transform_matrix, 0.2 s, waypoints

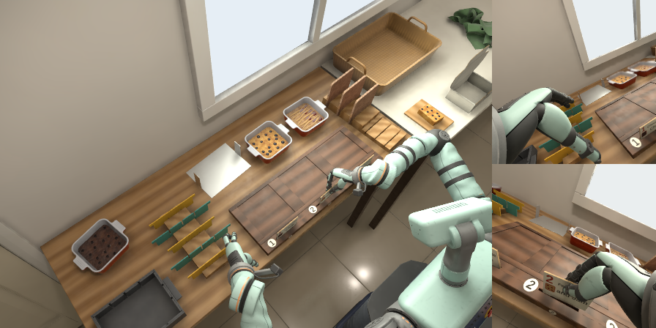R 549 0 85, 4 38 -93, 100 -8 1, 0, tips 13 31 104, 19 41 105, 3 42 105. L 531 392 233, 16 -45 -88, -98 0 -17, 81, tips 13 10 103, 18 -89 104, 3 -89 105. Base. Camera 256 610 1217, 41 -34 -85, -64 -77 0
right matrix: 0.067 0.997 0.040 0.549 0.923 -0.077 0.376 0.000 0.378 0.012 -0.926 0.085; gripper: 0.000; thumb: 0.013 0.031 0.104; index: 0.019 0.041 0.105; middle: 0.003 0.042 0.105
left matrix: -0.075 -0.985 0.157 0.531 -0.892 -0.004 -0.453 0.392 0.446 -0.174 -0.878 0.233; gripper: 0.081; thumb: 0.013 0.010 0.103; index: 0.018 -0.089 0.104; middle: 0.003 -0.089 0.105
base: 0.000 0.000 0.000

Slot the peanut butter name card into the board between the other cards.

right matrix: 0.067 0.997 0.039 0.551 0.924 -0.077 0.374 0.000 0.376 0.011 -0.927 0.082; thumb: 0.015 0.048 0.098; index: 0.017 0.032 0.101; middle: 0.004 0.037 0.102
left matrix: -0.075 -0.985 0.156 0.531 -0.892 -0.003 -0.452 0.392 0.445 -0.174 -0.878 0.233
